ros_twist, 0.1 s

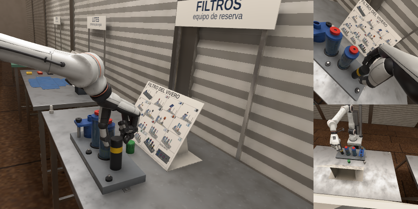R 559 -47 143, 0 0 -100, 97 26 0, 49, tips 22 31 177, 34 101 178, 9 101 178, -14 58 93, -30 56 84. Base. Camera 262 -720 507, 53 79 -29, 84 -53 9

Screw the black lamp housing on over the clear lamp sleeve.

twist: {linear: {x: 0.000, y: 0.000, z: 0.000}, angular: {x: 0.00, y: 0.00, z: 0.00}}
gripper: {position: 0.038}
thumb: {thumb_x: 0.000, thumb_y: 0.000, thumb_z: 0.000}
index: {index_x: 0.000, index_y: 0.000, index_z: 0.000}
middle: {middle_x: 0.000, middle_y: 0.000, middle_z: 0.000}
ring: {ring_x: 0.000, ring_y: 0.000, ring_z: 0.000}
little: {little_x: 0.000, little_y: 0.000, little_z: 0.000}
cmd_vel: {linear: {x: 0.000, y: 0.000}, angular: {z: 0.00}}
